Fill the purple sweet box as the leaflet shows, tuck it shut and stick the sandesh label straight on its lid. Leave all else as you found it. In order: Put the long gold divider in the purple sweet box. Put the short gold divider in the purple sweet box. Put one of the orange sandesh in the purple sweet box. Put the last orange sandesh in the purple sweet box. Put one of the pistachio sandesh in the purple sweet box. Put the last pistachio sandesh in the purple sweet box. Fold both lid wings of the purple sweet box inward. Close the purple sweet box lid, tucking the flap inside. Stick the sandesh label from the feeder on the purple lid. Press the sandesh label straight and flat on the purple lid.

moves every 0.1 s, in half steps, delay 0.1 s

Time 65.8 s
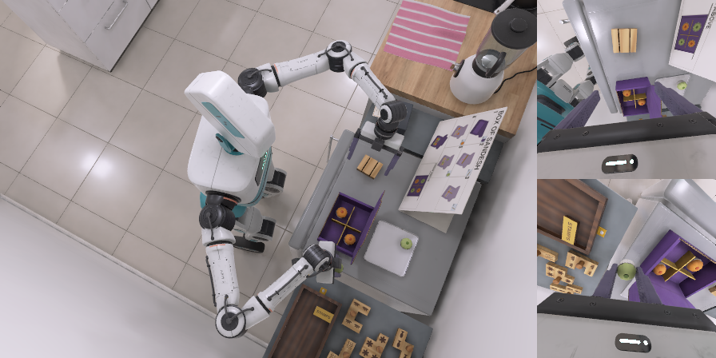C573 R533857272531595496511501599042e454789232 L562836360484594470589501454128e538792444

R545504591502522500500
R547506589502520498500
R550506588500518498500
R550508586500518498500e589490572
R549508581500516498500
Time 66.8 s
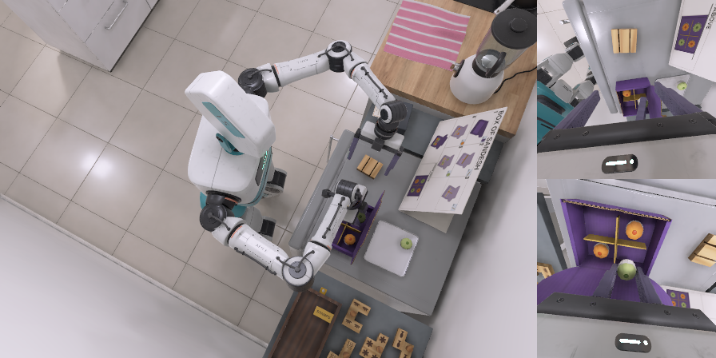C573 R556861318527595486545501589042e499785264 L562836360484594470589501454128e538792444

hold
hold
R500512500
R500528500
R500548498
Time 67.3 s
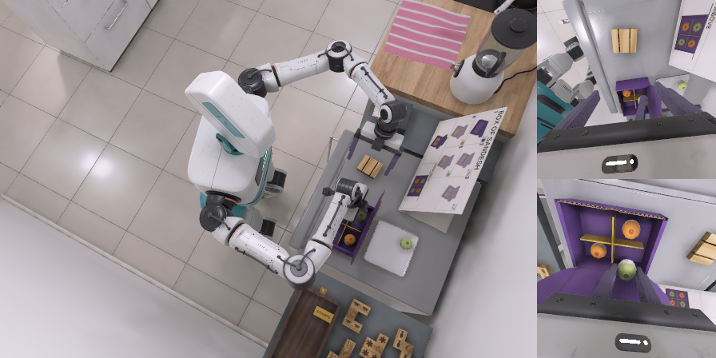C573 R556862318528595486546500589042e500785264 L562836360484594470589501454128e538792444

R500560500e506522503
R500558502
R500548500
R500536498
R500524500500500500510
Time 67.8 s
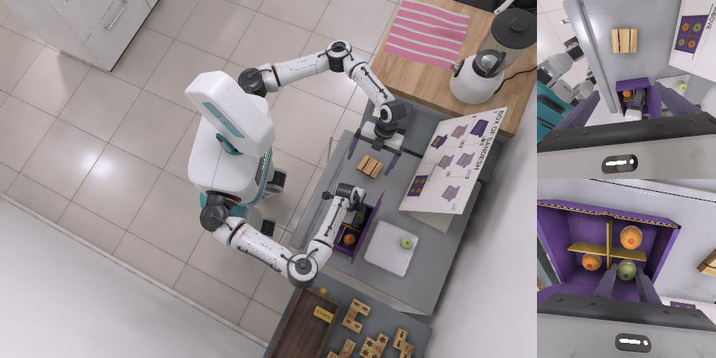C573 R556876318527595486546500589042e501792266 L562836360484594470589501454128e538792444

R500512500500500500509
R500504500
hold
hold
hold
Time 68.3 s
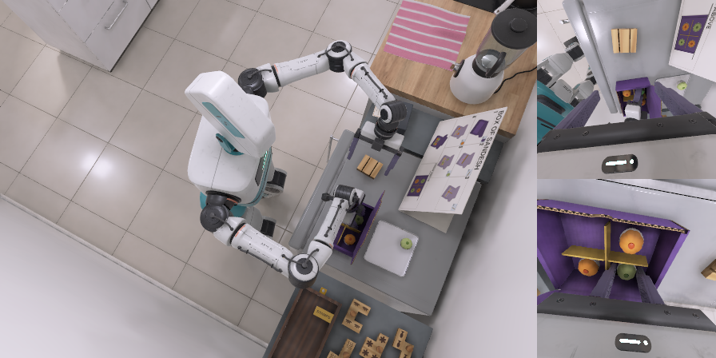C573 R556880318528595486546500589053e502794266 L562836360484594470589501454128e538792444

hold
hold
R500482500
R500460500
R500442500
R498436498
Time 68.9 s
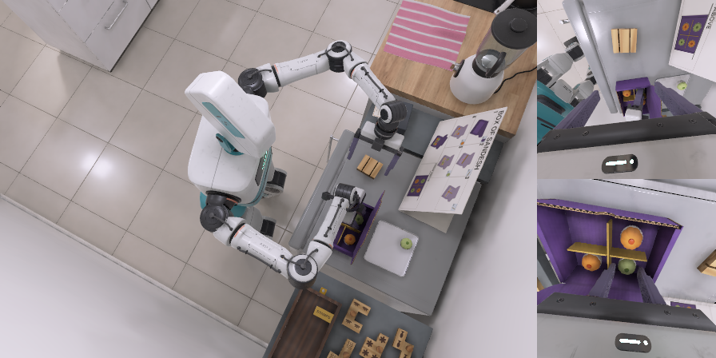C573 R556874318528595486546500589051e501792265 L562836360484594470589501454128e538792444

R494444489500498500500
R488462478500496500500e479472478
R475478455500494500500
R465488435500492500500
R455492421500490500500
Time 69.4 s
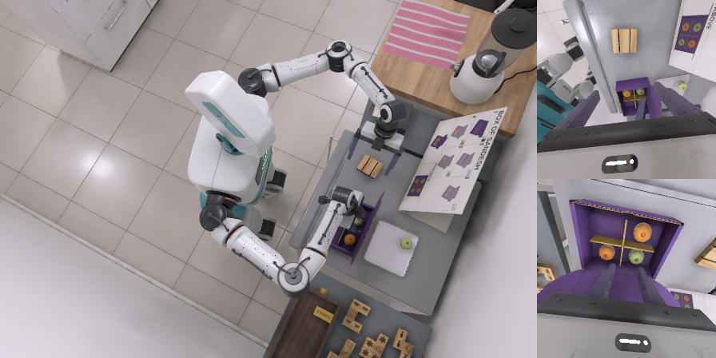C573 R552862311529595487542500591051e495785259 L562836360484594470589501454128e538792444

R454490413500488500503
R454490411500486498500
R455492409500484498504e399504438
R457494407498484500500
R463494408498484500500
